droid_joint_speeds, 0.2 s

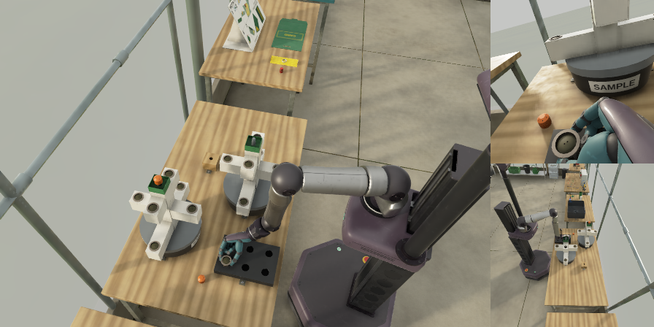R joints -29 81 -8 97 -22 -60 73, 514 301 50, 0 76 -64, 100 0 0, 17, tips 15 24 125, 15 68 126, 6 44 75, -10 40 66, -21 39 59. Torso joints 708. Base. Camera 238 796 1359, 25 -58 -78, -91 -41 2

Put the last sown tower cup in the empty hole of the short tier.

[0.00, -0.01, 0.00, 0.01, -0.01, 0.00, 0.00, 0.98, 0.000, 0.018, -0.004, 0.002, -0.017, -0.003, 0.000, -0.001, -0.011, 0.001, -0.003, -0.008, -0.002, 0.000, -0.015, 0.000, 0.000, 0.000, 0.00]
